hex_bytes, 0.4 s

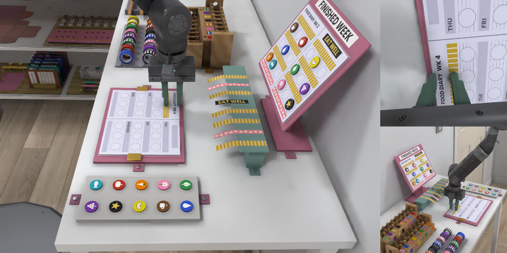R -21 539 715, 3 100 0, -100 3 -4, 22. Camera 564, 3 66 75, 100 -5 0

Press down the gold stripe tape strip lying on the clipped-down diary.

8467F77AA800800800CCE
